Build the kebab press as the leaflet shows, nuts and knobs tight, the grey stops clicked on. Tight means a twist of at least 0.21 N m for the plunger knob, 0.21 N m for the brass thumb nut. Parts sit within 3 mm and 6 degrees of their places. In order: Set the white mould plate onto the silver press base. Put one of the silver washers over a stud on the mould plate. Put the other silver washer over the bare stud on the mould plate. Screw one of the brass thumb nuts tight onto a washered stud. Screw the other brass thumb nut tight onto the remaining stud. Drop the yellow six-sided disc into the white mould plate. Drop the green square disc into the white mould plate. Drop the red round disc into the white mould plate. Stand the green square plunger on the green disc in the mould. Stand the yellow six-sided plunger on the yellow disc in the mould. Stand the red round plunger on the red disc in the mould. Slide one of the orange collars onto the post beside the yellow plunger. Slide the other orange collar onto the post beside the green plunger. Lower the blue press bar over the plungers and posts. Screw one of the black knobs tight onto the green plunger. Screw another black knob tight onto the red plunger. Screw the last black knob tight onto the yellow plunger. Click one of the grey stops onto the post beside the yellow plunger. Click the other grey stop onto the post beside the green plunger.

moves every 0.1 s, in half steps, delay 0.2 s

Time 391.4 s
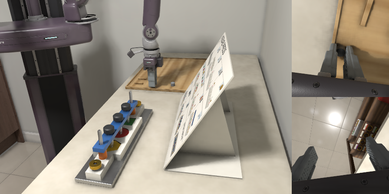C525 R378540435500600499598500522094e352441484 L503611517500600500527500596017e501484517

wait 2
L497486500
L498476496
L505470473
Re500502500 L511470445e495474451
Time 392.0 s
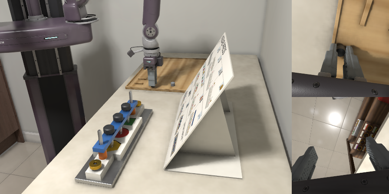C525 R379540435500600499598500522094e352441484 L503609517500600500527500596017e500483517

Re500504500 L509468420e500472428
L500468404
L492468394
L486468392
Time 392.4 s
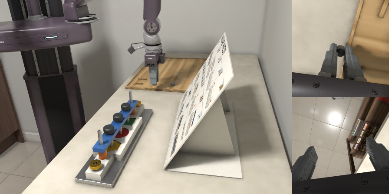C525 R378540435500600499598500522094e351442484 L505603504500600500527500596017e499477507

L483468392
L483468389
L480468389
L477470389
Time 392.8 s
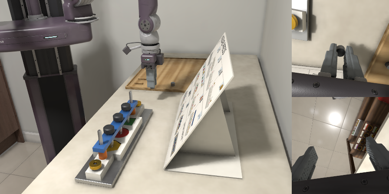C525 R378540435500600499598500522094e351442484 L502597482500600500527500596017e492471489

L472472393
L470474391
L468476392
L468476392
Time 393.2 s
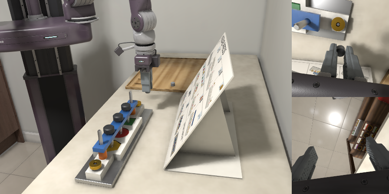C525 R378540435500600499598500522094e351442484 L497591459500600501527499596017e482468476

L465476392
L463476393
Re501494496 L462478392498500499500e477506477
L461480393
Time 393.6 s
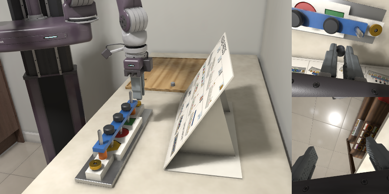C525 R378540435500600499598500522094e351442484 L490587436500600500527500596017e472468465

L458482394
L457482395
L451484398497500500500
L449488404
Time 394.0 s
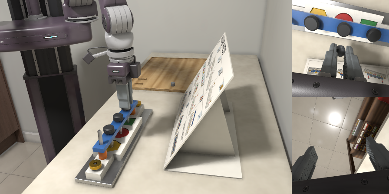C525 R378540435500600499598500522094e352441484 L481583413500600501527499596017e464472457

L451494420
L455500436
L463504460
L473504479
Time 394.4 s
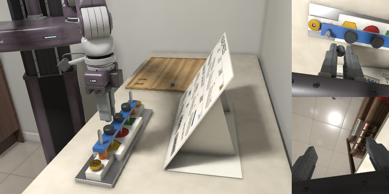C525 R378540435500600499598500522094e352441484 L471581395500600500527500596017e457480449

L488502492
hold
hold
L499498502
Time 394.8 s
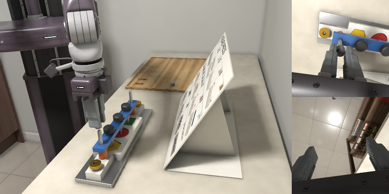C525 R378540435500600499598500522094e352441484 L466582390500600500527500596017e453484446

hold
L499502502
L502506501
L502508501
L502510501
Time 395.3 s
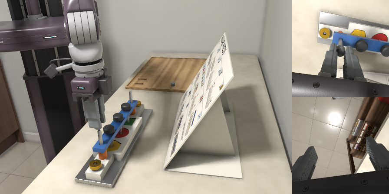C525 R378540435500600500598500522094e352441484 L466582390500600499527500596017e453484446

L499510502
L499506502
L499502502
hold
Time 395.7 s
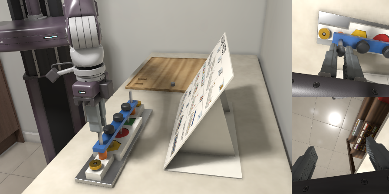C525 R378540435500600500598500522094e352441484 L467585390500600499527500596017e454486445

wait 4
L500496503
hold
hold
L499498504
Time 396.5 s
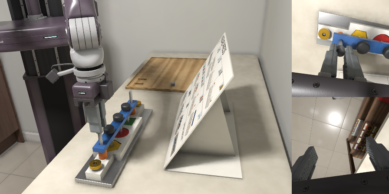C525 R378540435500600500598500522094e352441484 L467585390500600499527500596017e454486445

hold
hold
L500502503
L500506503
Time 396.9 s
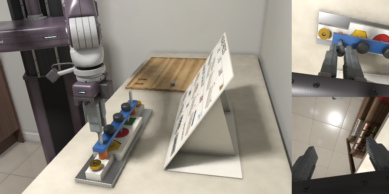C525 R378540435500600500598500522094e352441484 L467585390500600499527501596017e454486445

L500510503
L500512503
L500514503
L500518503
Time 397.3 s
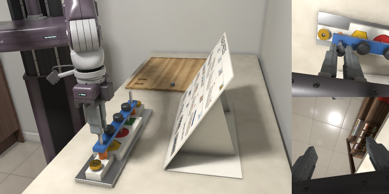C525 R378540435500600499598500522094e352441484 L467586390500600499527501596017e454487445

L500522503
L500524503
hold
hold
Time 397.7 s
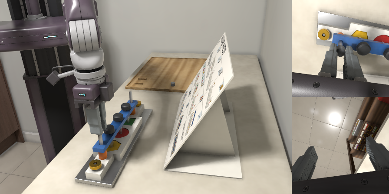C525 R378540435500600499598500522094e352441483 L467586390501600499527501596017e454488444

L500520503
L500516503
L500508503
L500502503
L500498503
L500494503
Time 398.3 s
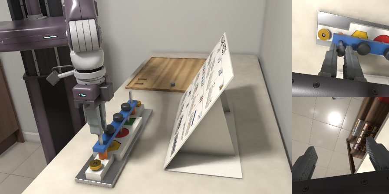C525 R378540435500600499598500522094e352441483 L467586390500600499527501596017e454488445

hold
hold
L500494503500500500510
hold
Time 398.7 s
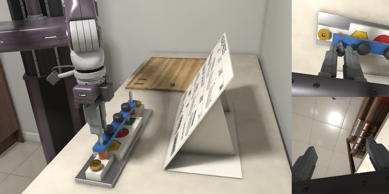C525 R378540434500600500598500522094e352441484 L467586390500600499527501596017e454487445

hold
hold
hold
hold
hold
